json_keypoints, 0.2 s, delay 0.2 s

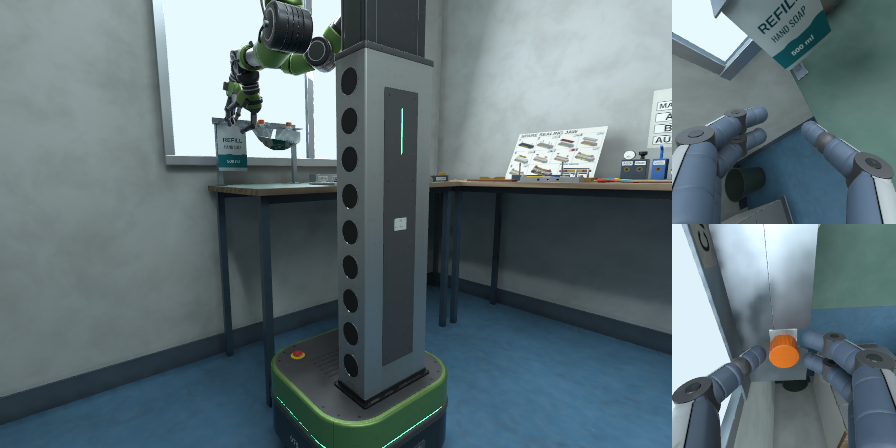R 659 132 1108, -2 17 -99, -100 -6 1, 33, tips 0 -25 145, 12 25 147, -12 24 146. L 465 183 1046, 73 15 -66, -39 -70 -59, 32, tips 0 25 146, 12 -24 147, -12 -24 147. Base. Camera -779 665 864, 79 -59 -15, -60 -80 -1
{"right": {"points": [661.2, 111.7, 1226.5, 685.8, 133.8, 1108.1, 632.8, 130.8, 1108.5], "thumb": [0.0, -25.4, 145.0], "index": [11.5, 25.0, 146.6], "middle": [-11.5, 24.5, 146.3]}, "left": {"points": [376.9, 165.1, 1125.9, 454.6, 165.0, 1030.9, 474.9, 201.2, 1061.5], "thumb": [0.0, 25.1, 145.7], "index": [11.5, -23.5, 146.8], "middle": [-11.5, -23.6, 146.8]}, "base": [0.0, 0.0, 0.000]}

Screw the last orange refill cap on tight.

{"right": {"points": [667.2, 112.4, 1227.5, 685.3, 141.7, 1109.4, 634.7, 123.0, 1109.4], "thumb": [0.0, -26.4, 145.0], "index": [11.5, 24.9, 146.7], "middle": [-11.5, 24.2, 146.3]}, "left": {"points": [376.7, 165.2, 1126.0, 454.4, 165.2, 1031.1, 474.7, 201.2, 1061.5], "index": [11.5, -23.1, 146.0], "middle": [-11.5, -24.1, 147.0]}, "base": [-0.1, 0.1, 0.000]}
